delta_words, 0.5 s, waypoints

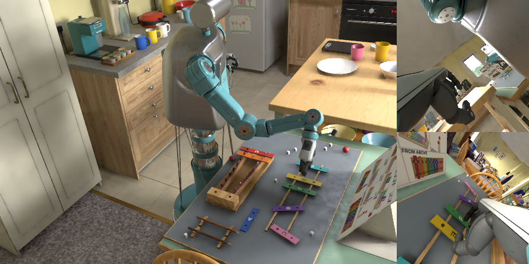R 343 1033 1234, 0 100 0, -52 0 -85, 19, tips 17 23 106, 17 71 107, 6 43 74. L 129 917 2020, 50 64 -58, -42 76 49, 19, tips 16 -23 106, 17 -71 108, 7 -44 74. Base. Camera 1098, -5 54 84, 100 9 0

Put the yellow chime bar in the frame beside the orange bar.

R left 2 down 50 near 1 tipaway 0 close 1t500500500i500500500m500500500 L right 0 open 1t500500500i500500500m500500500 B500500500
